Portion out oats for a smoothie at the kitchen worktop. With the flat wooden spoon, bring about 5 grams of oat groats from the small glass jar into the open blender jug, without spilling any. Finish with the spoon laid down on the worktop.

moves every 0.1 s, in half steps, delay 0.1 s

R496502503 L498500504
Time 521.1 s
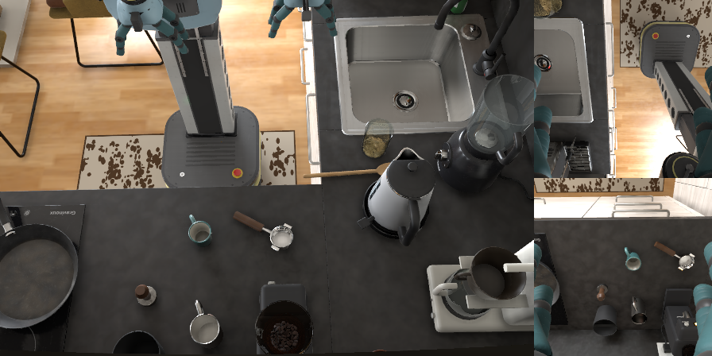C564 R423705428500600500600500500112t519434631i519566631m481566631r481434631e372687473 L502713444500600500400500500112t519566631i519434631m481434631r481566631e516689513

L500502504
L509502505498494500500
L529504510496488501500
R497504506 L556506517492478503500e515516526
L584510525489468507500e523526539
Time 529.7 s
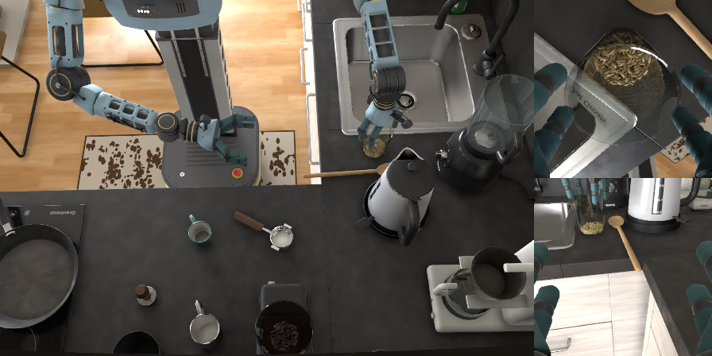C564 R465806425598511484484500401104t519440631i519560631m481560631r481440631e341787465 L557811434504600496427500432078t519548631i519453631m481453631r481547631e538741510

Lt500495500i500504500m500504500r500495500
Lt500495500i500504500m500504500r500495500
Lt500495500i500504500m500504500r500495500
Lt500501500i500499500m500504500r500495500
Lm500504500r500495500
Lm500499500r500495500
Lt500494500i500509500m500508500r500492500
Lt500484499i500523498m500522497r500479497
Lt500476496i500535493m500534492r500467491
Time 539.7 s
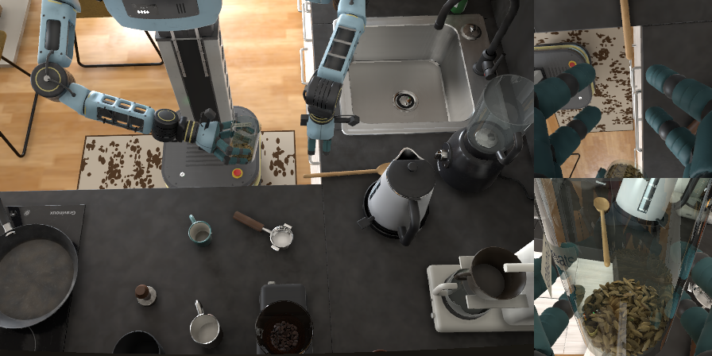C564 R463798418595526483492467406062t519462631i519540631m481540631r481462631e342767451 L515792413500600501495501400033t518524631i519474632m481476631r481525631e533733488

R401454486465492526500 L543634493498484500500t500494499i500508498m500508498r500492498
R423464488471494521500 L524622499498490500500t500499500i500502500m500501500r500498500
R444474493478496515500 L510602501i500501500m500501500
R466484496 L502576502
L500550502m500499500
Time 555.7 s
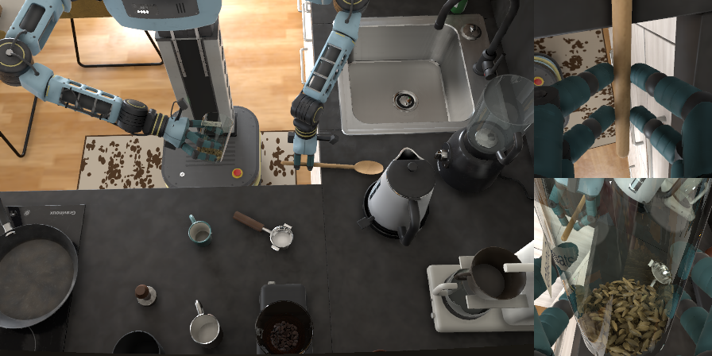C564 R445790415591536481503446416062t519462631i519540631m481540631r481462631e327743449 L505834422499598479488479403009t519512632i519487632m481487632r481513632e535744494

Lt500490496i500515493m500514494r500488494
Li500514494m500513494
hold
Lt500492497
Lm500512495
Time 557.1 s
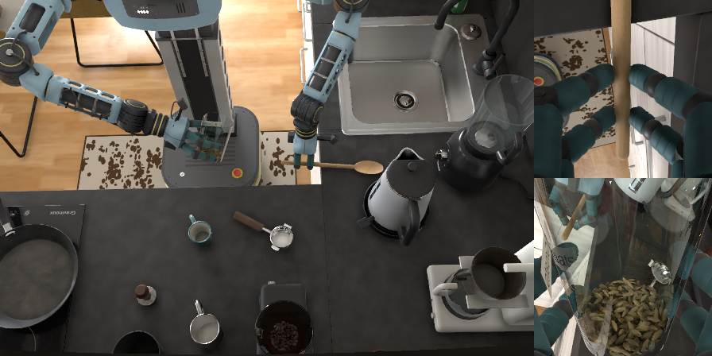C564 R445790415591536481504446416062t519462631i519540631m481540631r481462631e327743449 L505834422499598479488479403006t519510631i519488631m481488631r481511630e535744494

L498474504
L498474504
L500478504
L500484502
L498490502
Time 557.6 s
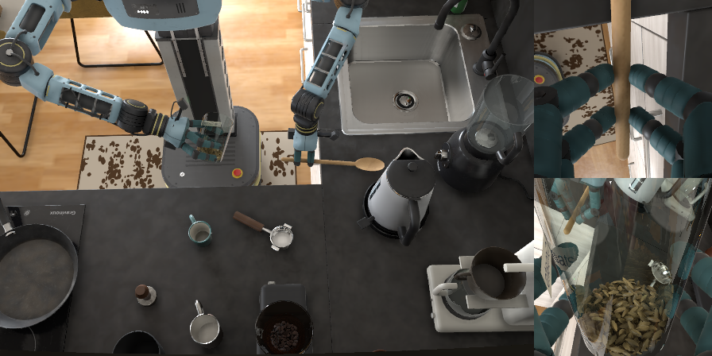C564 R445790415591536481504446416062t519462631i519540631m481540631r481462631e327743449 L506829422499598479488479403006t519510631i519488631m481488631r481511630e536743496

hold
hold
hold
L496492503
L494480503
L489460505
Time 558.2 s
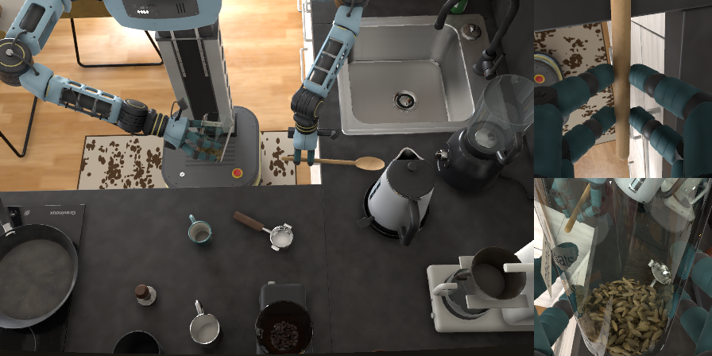C564 R445790415591536481504446416062t519462631i519540631m481540631r481462631e327743449 L505828422499598479488479403006t519510631i519488631m481488631r481511630e536743497

L485444506502502500500
L481426508502504500500
L477416507502510500500
L477414509502518500500
L476416511502526500500
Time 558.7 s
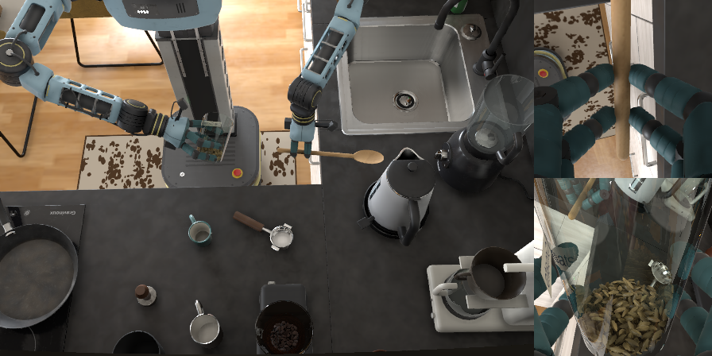C564 R445790415591536481504446416062t519462631i519540631m481540631r481462631e327743449 L503815423498598480485480403006t519510631i519488631m481488631r481511630e537741499

L478422513502536498500
L478428513502542498500
L478432513502546496500
L478432513504548497500
L478432513504548497500
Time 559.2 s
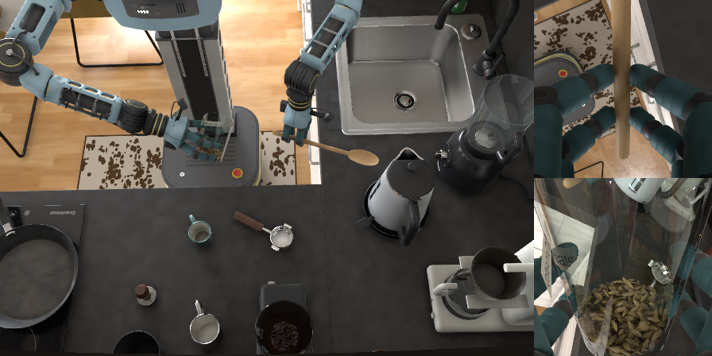C564 R445790415591536481504446416062t519462631i519540631m481540631r481462631e327743449 L498800425494598482462481409006t519510631i519488631m481488631r481511630e537740502

L478432515504548499500
L478434515504548499500
L478432515502548498500
L478432515502548496500
L476432515502548496500
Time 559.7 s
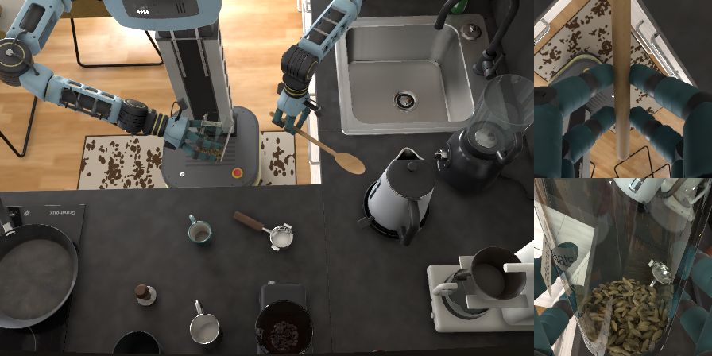C564 R445790415591536481504446416062t519462631i519540631m481540631r481462631e327743449 L495787427490599487435484426006t519510631i519488631m481488631r481511630e537738501

L476432515504548497500
L478434513504548499500
L478434513504546499500
L480436514502544498500
L480444512502540498500e493480477
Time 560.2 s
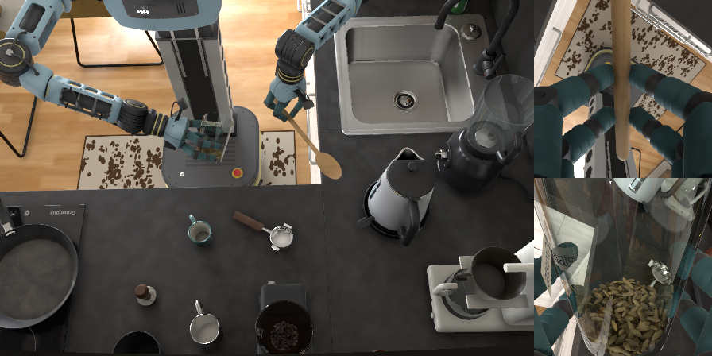C564 R445790415591536481503446416062t519462631i519540631m481540631r481462631e327743449 L491774430489599493415487450006t519510631i519488631m481488631r481511630e536736498

L482454512502534498500e493478479
L487468508502524498500
L491480507
L495490505500508498500
L498496504
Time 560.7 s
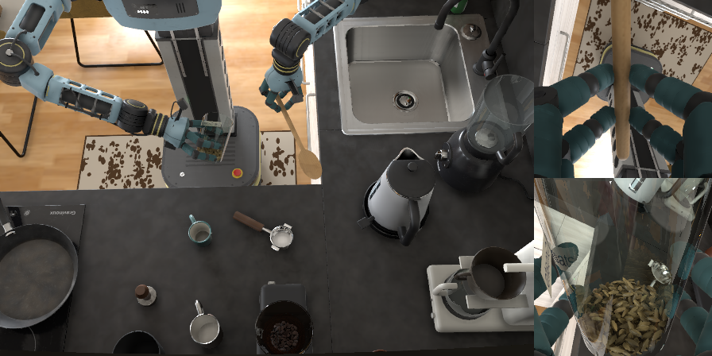C564 R445790415591536481503446416062t519462631i519540631m481540631r481462631e327743449 L488766431489599496407488467006t519510631i519488631m481488631r481511630e535733495

L498498504500502500500t500489496i500520490m500518491r500484493
L498500502
hold
hold
R489502493496498500500 L485504508500502500500
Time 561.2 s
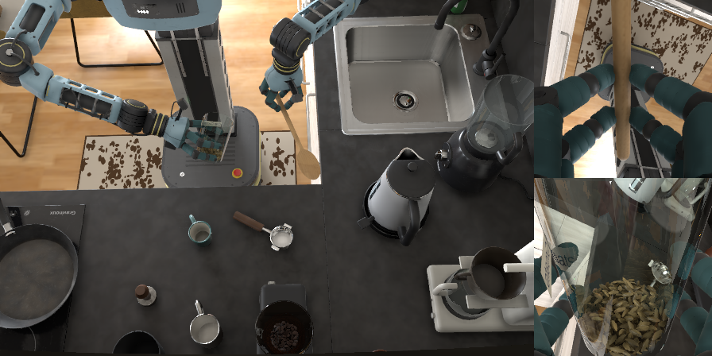C564 R445790415591536481504446416062t519462631i519540631m481540631r481462631e327743449 L488766431489599497406488468006t519510631i519488631m481489631r481511631e535732495

R480506481490496501500 L470508514500504498500
R461512461482492502500 L445512523502510498500
R443518442471490502500 L419518532502514496500
R421526420463486503500 L394524541504520497500
R407532406457484505500 L375530549506522497500
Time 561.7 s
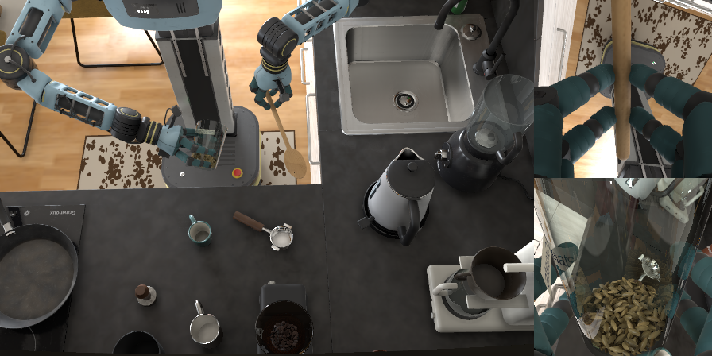C564 R440792408592535481508438422062t519462631i519540631m481540631r481462631e324752451 L480768434490599498404490472006t519510631i519488631m481489631r481511631e534732492

R398536397453482504500e495588538 L364532554506524497500
R395536392451482504500e511566524 L358534557506526497500
R397534390449482504500e527546509 L358534559506526497500e440472402
R398532393449482504500e543530495 L356536559508526497500e424472396
R404532395449482502500e559514483 L358536559508526497500e410472394
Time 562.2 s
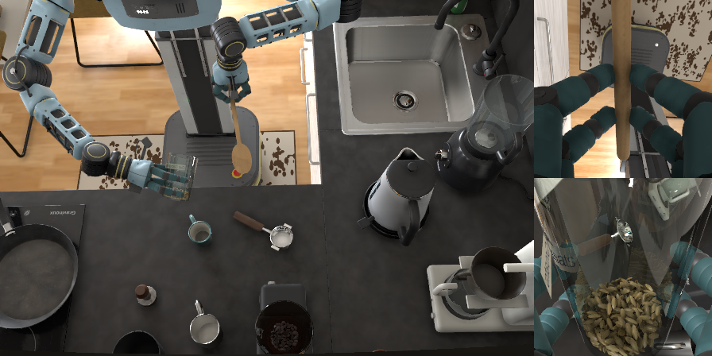C564 R421798388593533482519418446062t519462631i519540631m481540631r481462631e323769458 L454774444493600504401494488006t519510631i519488631m481489631r481511631e527729478

R409530402453484502500 L358536559508526497500e396478394
R422526416459486503500 L358536559508526497500e384482399
R438518434467490504500 L360534555508526499500
R463510461477494503500 L372536542508522499500
R482504482 L388536524508520499500
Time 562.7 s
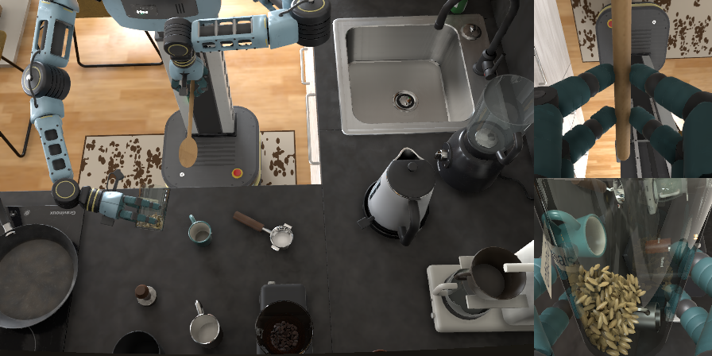C564 R405804370594529484524407473062t519462631i519540631m481540631r481462631e336769453 L427780454498599511400497505006t519511631i519488631m481489631r481511631e507724458

L415534502506514501500
L440530482506510501500
L465526471
L482520469504502500500
L493514477
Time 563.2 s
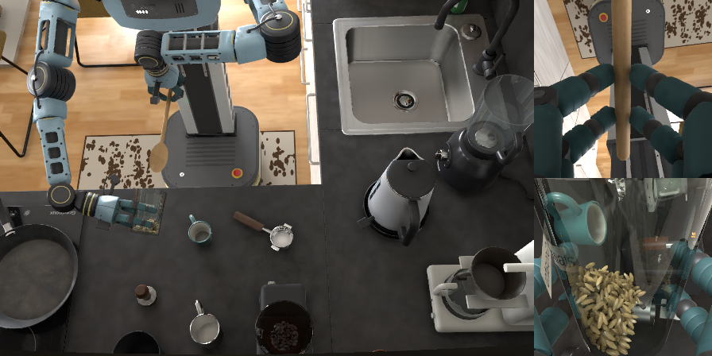C564 R403804368594529483525406477062t519462631i519540631m481540631r481462631e341767451 L413786453500599516401498513006t519511631i519488631m481489631r481511631e490726449

hold
hold
hold
hold
hold
